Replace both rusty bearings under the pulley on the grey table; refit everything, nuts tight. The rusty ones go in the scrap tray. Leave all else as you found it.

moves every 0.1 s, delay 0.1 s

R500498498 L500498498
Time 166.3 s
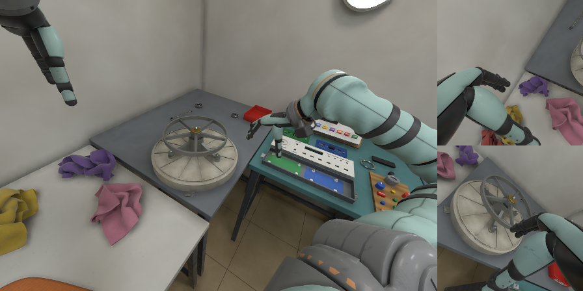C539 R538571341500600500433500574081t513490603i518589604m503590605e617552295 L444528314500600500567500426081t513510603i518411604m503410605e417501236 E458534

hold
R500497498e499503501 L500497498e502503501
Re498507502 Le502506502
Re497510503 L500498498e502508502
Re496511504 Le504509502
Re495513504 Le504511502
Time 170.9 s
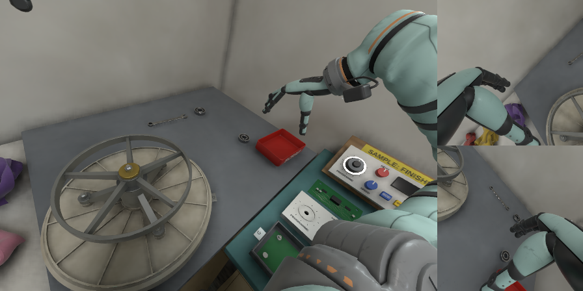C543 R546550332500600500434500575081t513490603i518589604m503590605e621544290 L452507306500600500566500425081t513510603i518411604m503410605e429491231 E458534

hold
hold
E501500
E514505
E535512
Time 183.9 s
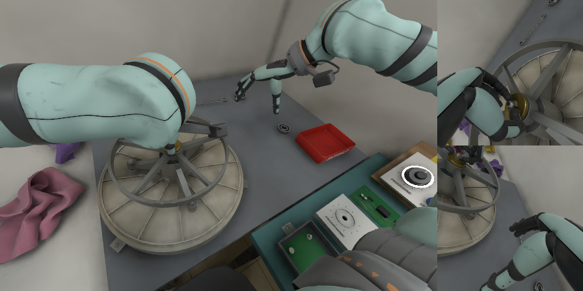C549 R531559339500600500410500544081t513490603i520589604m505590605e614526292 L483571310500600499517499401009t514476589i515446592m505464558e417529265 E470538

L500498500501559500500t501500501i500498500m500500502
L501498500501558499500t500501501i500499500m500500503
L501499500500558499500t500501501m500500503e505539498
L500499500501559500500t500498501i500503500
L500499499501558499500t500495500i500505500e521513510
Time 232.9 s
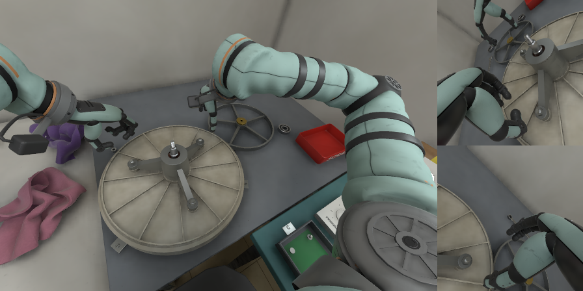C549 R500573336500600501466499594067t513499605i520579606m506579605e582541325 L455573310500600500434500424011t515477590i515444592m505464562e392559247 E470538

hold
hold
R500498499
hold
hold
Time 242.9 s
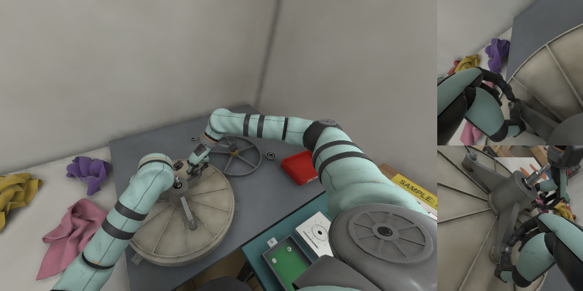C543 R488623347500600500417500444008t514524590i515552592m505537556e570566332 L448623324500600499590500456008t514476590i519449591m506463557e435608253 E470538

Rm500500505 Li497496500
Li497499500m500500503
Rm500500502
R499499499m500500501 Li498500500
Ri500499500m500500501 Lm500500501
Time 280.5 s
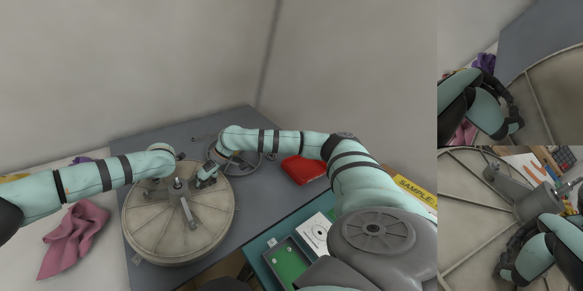C543 R495629336500600499413499451004t516526590i515548592m506538553e582572327 L447628340500600499586500449002t515472590i515452592m505462553e420562274 E470538

Rt500498500i500502500 Lt500501500i500501500
Rt500497500i500502500 Li500499500
Rt499496500i499504500 Lt500501500i500498500
R500496498t499494501i499509500m500499504 Lt500501500i500497500
R500491498t498495500i498510500m500498506 Lt500503501i500497500
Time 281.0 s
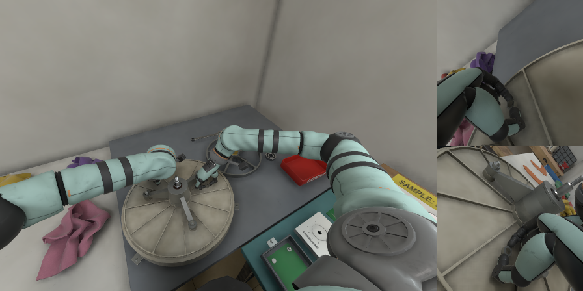C543 R495629336500600499413499451010t516522590i515551591m506538553e582572327 L447629340500600500586500449006t515474590i515450592m505462553e420563274 E470538

R500487499t499500500i499505500m500499507 L500496499t500506501i499493499m500501504
R499486499t499503500i500501500m499500505 L500491498t500504500m500500505
R499490498i500499500m499501504 L499487498t500501500i499497500m500500505
R500495499 L499486498m500500505
R500497499 L500490499m500501504
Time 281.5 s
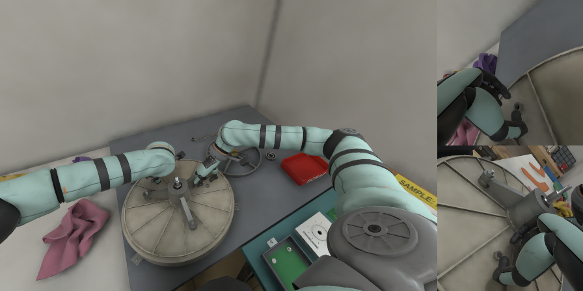C543 R495624336500600500413500451013t514521591i514558591m505536561e582569327 L447625340500600500586500449013t515478591i514443591m505462558e419561274 E470538

L500495499m500501503
hold
Lm500500501
Li500501500m500500501
R500491499 L500491498
R500480499 L500480498
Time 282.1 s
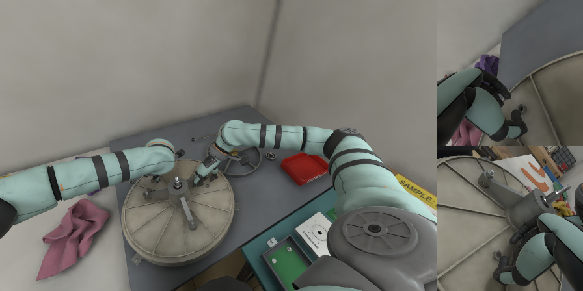C543 R495624336500600499413499451013t514522591i514557591m505537562e582569327 L447624340500600500586500449012t515478591i514444592m505463562e419559274 E470538

R502470500500504500500 L499471496500505500500
R507465503500509500500 L499467492500511500500
R516466508500516500500 L500473485500521500500
R525470515500525500500 L500484479500532500500
R530473518500531500500 L500493474500540500500
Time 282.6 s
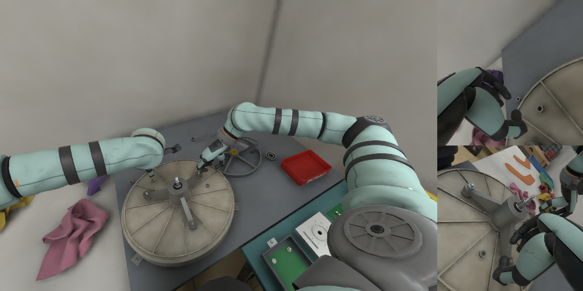C543 R501607340500600500405500469013t514522591i514557591m505537562e588559325 L447610335500600500571500429011t515478591i514444592m505463562e411552270 E470538

R532475519500533500500 L500496471500545499500
R531477519500532499500 L499497470499548499500
R530478518500531499500 L499498470499548500500
R526481516500527500500 L500498471500548500500
R520485512500520500500 L502497471500549499500
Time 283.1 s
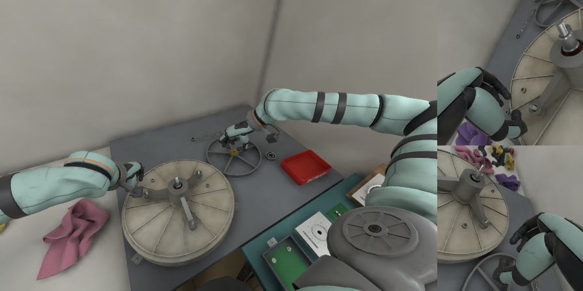C543 R518595351500600500404500529013t514522591i514557591m505537562e604541313 L447608320499600500491500400011t515478591i514444592m505463562e389556252 E470538

R512490507500512500500 L508497470500548499500
R504495502501505500500 L516498469499548499500
L529498469499547499500
R500499499 L541498470499545499500
L547499473499543499500
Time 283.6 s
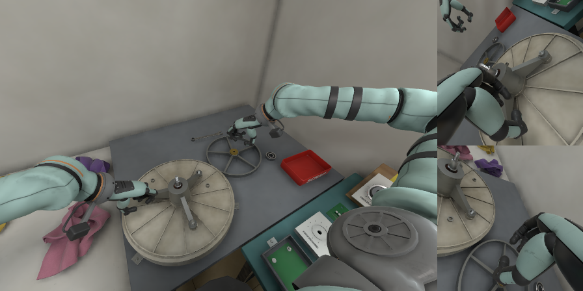C543 R523592354499600500410499544013t514522591i514557591m505537562e607536309 L457608304499600501416500446011t515478591i514444592m505463562e382556243 E470538

L548499478499541499500
L543500487499538499500
L534501497500535499500
L527503504500533499500
L524504508500532500500
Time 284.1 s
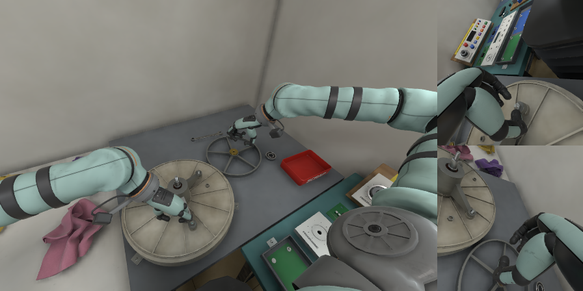C543 R522592354500600500410499543013t514522591i514557591m505537562e606536308 L479608297500600500401500517011t515478591i514444592m505463562e396561259 E470538

L520507509500528500500
L515513507500522500500
L510517504501514500500
L504519501501506500500
L500514499501502500500
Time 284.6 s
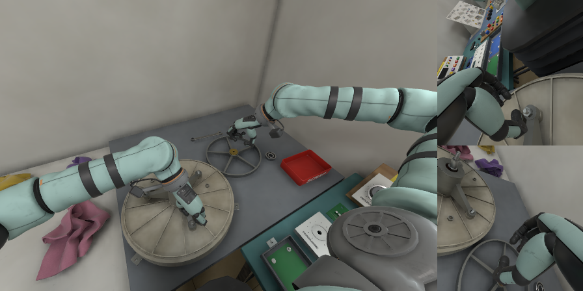C543 R522592354499600500410499543013t514522591i514557591m505537562e606536308 L488616301500600500417501556011t515478591i514444592m505463562e414566270 E470538

L499505499
L500500499
hold
hold
L499501498500498500500
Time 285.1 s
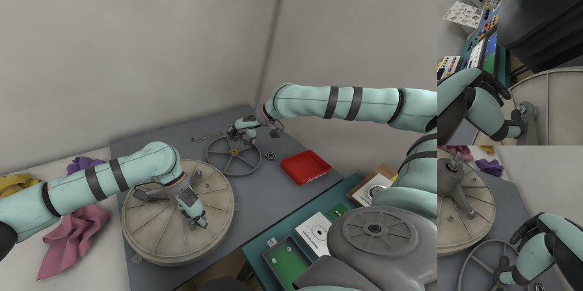C543 R522592354499600500410499543013t514522591i514557591m505537562e606536308 L488619302500600500418500557011t515478591i514444592m505463562e415569270 E470538

L499505498500496500500
L499508499500495500500
L499508499500494500500i500501500
L500506499500495500500t500495500i501505500
hold
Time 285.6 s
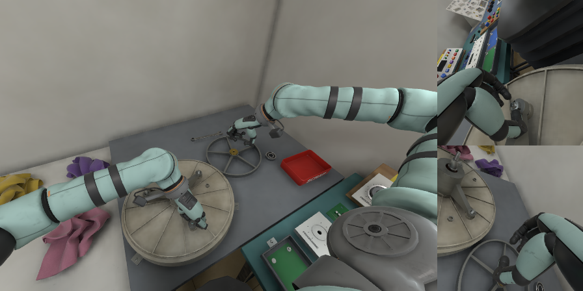C543 R522592354499600500410499543013t514522591i514557591m505537562e606536308 L488623301500600500413500550011t515477591i514445592m505463562e414571269 E470538

Li501505500
Lt500502499i501505500
Li500505500
Li500505500
Lt500496499i500504498
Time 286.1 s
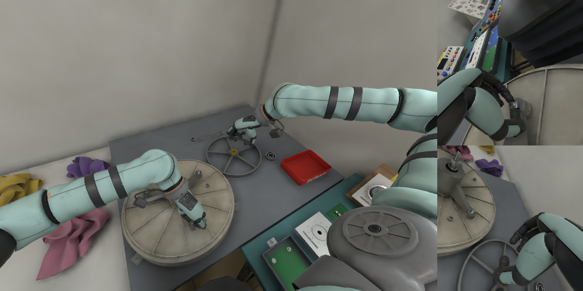C543 R522592354499600500410499543013t514522591i514557591m505537562e606536308 L488623302500600500413500549006t515476590i515452592m505463562e414572269 E470538

Lt501488495i502510493m500500498
Lt502481490i504516487m500500497
Lt502481489i504517486
L499499498t502479488i504520485m500500497
hold
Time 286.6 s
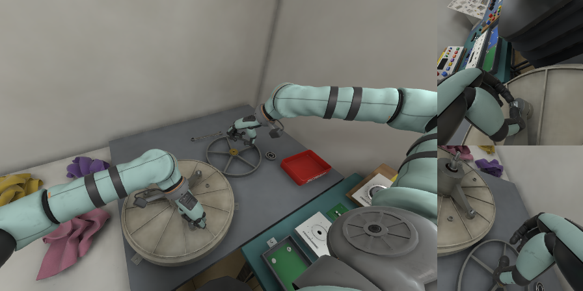C543 R522592354499600500410499543013t514522591i514557591m505537562e606536308 L488623302500600500413500549003t515474590i516453592m505463560e414572269 E470538

L499499498500494500500m500500497
L499500498500485500500
L499500499501477500500
L499500499501471500500i505520484m500500498
L498500499500466500500
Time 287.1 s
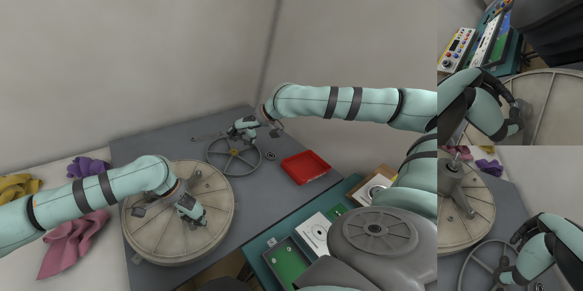C543 R522592354499600500410499543013t514522591i514557591m505537562e606536308 L488623302500600501403500524003t514473591i516453593m505463556e410572267 E470538

L498500499500463500500
L498500498500461500500i505520484m500499498
L498500498500459499500
L498501497500458499500
L499501497500456500500
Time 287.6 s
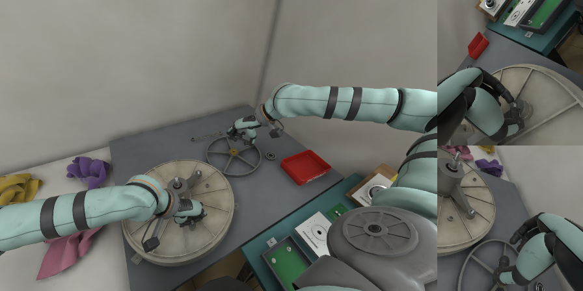C543 R522592354499600500410499543013t514522591i514557591m505537562e606536308 L487623302499600500412500453003t514473591i515452593m505462553e401568262 E470538

L499501497500454500500
L499501497500452499500
L499501496500451499500
L500501496500450500500t503481489i505520485
L501500497501463500500t501490495i502511494
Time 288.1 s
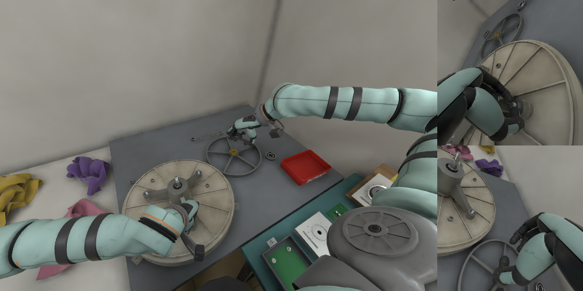C543 R522592354499600500410499543013t514522591i514557591m505537562e606536308 L487623302500600499482499402003t515473590i515452593m505462553e407575264 E470538

L501500497501483500500t499500500i500501500
Lt500501500i500499500
Lt500502500i499498500
Lt500503500i499498499
Lt500504500i499497499
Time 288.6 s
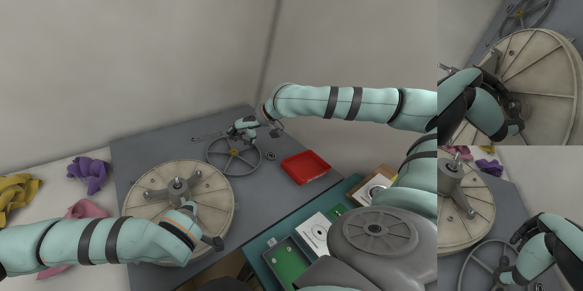C543 R522592354499600500410499543013t514522591i514557591m505537562e606536308 L487623302500600500507500400005t514474590i515450593m505462553e414577267 E470538

Lt500505500i499492499m500501504
Lt500502500i499493499m500500505
Li500497499m500500505
L500499499500516500500m500500505
L500499500500540500500t500499500i500501500m500501504
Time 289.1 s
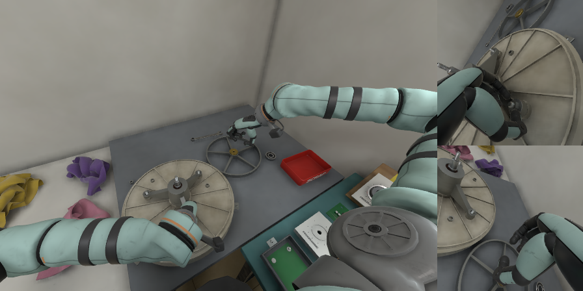C543 R522592354499600500410499543013t514522591i514557591m505537562e606536308 L487623301500600500503500400012t514478590i514443591m505463558e414577267 E470538

L499499499500554500500
L499499499500559499500
L500498499500558499500m500500501
L501497500500555499500
L502497501500554499500e505489507
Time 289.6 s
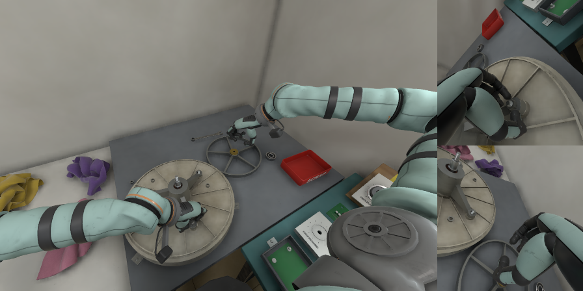C543 R522592354500600500410499543013t514522591i514557591m505537562e607536309 L487624301498600500416498445011t514477590i514444591m505464562e401569262 E470538

L502497501500554498500
L501498499499555498500t501496500i501504500
L501498498500557499500
L501498497500549499500t501496500i501505500
L501498498500527500500i500505500
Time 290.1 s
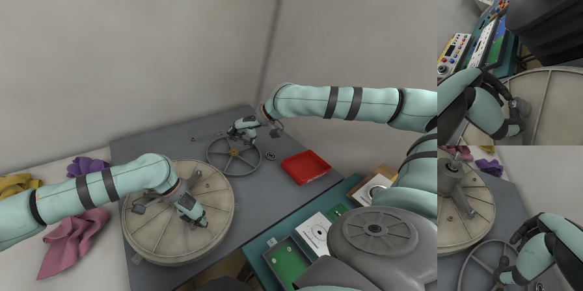C543 R522592354500600500410499543013t514522591i514557591m505537562e606536308 L488623302500600500410500544006t515474590i515447591m505464562e411569268 E470538

Lt500498500i500505500
Lt499503500i500505500
L499499498500491500500t499501499i500501499
L499499499500468500500t500497498i501503498m500500499
L498499500500449501500m500500497
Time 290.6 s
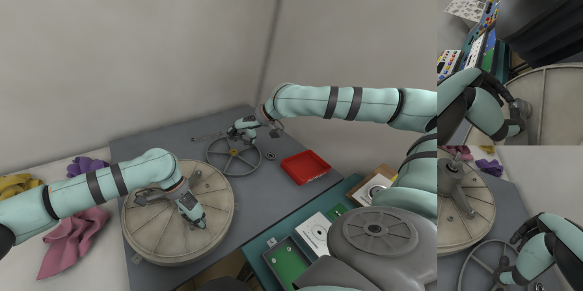C543 R522592354499600500410499543013t514522591i514557591m505537562e606536308 L488623302500600500411500546004t515475590i515452591m505464562e415569270 E470538

L497499499501444500500t501495499i501505498
L498499498501445499500t501495498i501506497m500500497
L498499497500448499500i501507496m500500497e487494492
L499499497500450499500t501494498i501508496e494519491
L499500497501447499500m500500497
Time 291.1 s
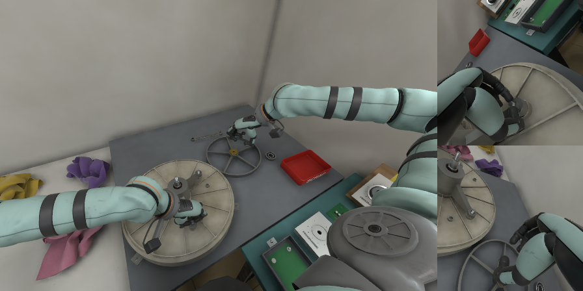C543 R522592354499600500410499543013t514522591i514557591m505537562e606536308 L487623302499600499414498449003t514472589i515451592m506464558e401564263 E470538

L499499497501444500500m500500498
L499499497501441500500t501498499i501504498m500500499
L500499497501442500500t500501500i500500499m500500502
L500499498502462500500t499502500i500499500
L501499499502487500500t500503500i500498500
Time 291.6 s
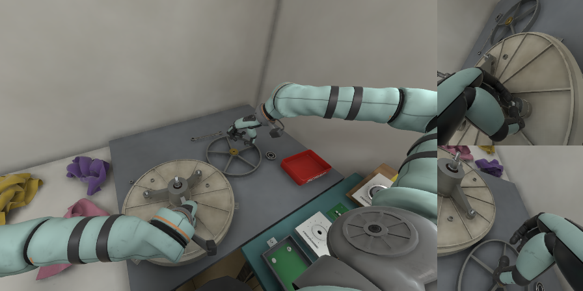C543 R522592354499600500410499543013t514522591i514557591m505537562e606535308 L487623301500600499500499400004t515473589i515450592m506464557e411575266 E470538

L500499499500517500500t500503500i500497500
L500499499500543500500t500504500i500496500
L500499499500555500500t500502501i499496500m500500502
L500498499500559499500m500500503
L501498499500557499500m500500503
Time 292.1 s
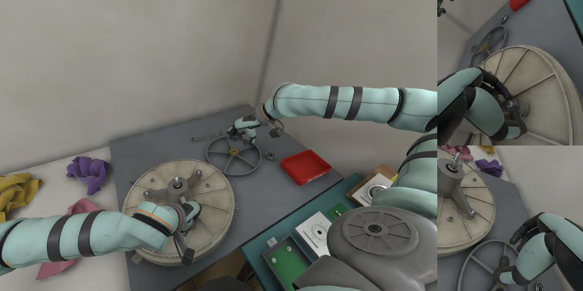C543 R522592354499600500410499543013t514522591i514557591m505537562e606536309 L487623301498600499444498417010t514477590i515445592m506464559e405573263 E470538

L501497501501553499500i500499500
L501497501500552498500m500500502e506489507
L501497500500553498500
L501497499500556499500t500495500i500505500
L501498498500558499500
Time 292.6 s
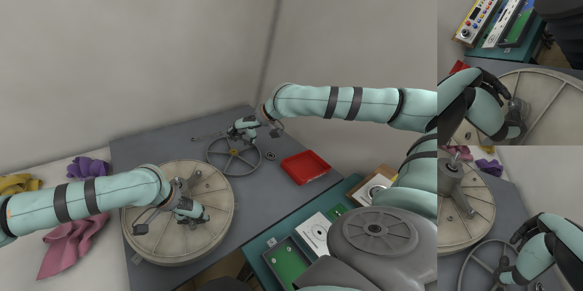C543 R522592354499600500410499543013t514522591i514557591m505537562e606536308 L487623302499600500400499506011t514477590i514444592m506464562e404566265 E470538

L502498498500547499500i500505500
L501498498500524499500i501505500
L500498498t500503500i501505500
Li501505500
L499499498500489501500t500498499i500502498
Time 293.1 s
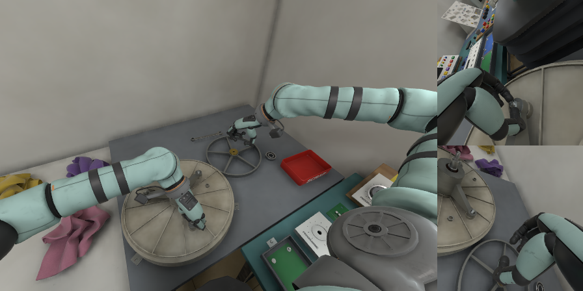C543 R522592354499600500410499543013t514522591i514557591m505537562e606536308 L488623301501600500418501557005t515475590i515451592m506464562e415569270 E470538

L498499500500465501500t501494498i501505496m500500498
L498499500500448501500t501491496i502508494m500500497
L497499499501442500500
L497499498501443500500t501491497i501509495m500500497
L498499497500448499500e488499491
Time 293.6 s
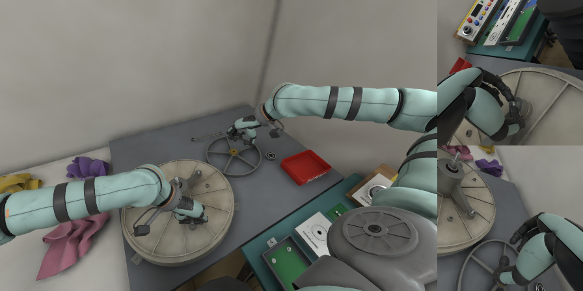C543 R522592354499600500410499543013t514522591i514557591m505537562e606536308 L488623302498600500402498481003t515473589i517451592m506464559e404564265 E470538

L499499496500450499500t500493497m500500497e495525490
L499499497501446499500t501493497i502510495e505530495
L499499497501442499500t501495498i502508496
L499499497501441499500t500498500i500503499m500500501
L500499497502445500500t500501500i499500500
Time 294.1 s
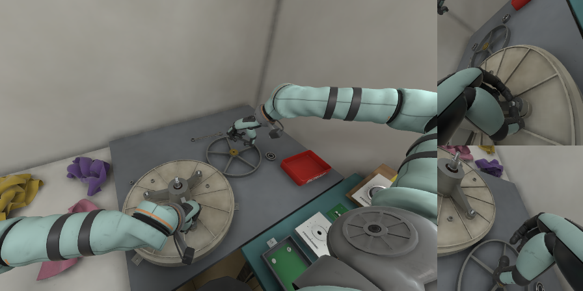C543 R522592354500600500410499543013t514522591i514557591m505537562e606536308 L487623302499600499466498406003t515472589i516451592m506464556e404572263 E470538

L501498498502467500500t500502500i499499500
L501498498501493500500t500502500i500498500
L499499499500522500500t500503500i500497499
L499500499500546500500t500504500i500496499
L500499499500557500500t500502501i499495500m500500502
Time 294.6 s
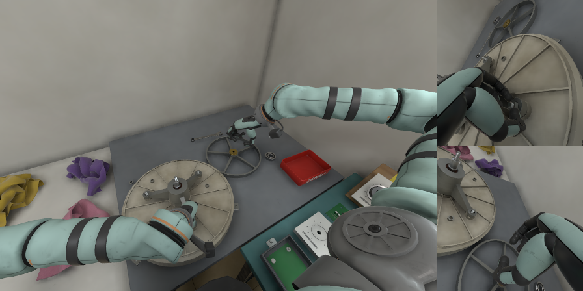C543 R522592354499600500410499543013t514522591i514557591m505537562e606536309 L487624302499600499481499402007t514476590i515448592m506464557e410576266 E470538

L501498499500559499500m500500503
L501498499500556499500m500500503
L501498501501552499500
L501497502500552498500
L501497500500554498500t500499500i500501500m500500502
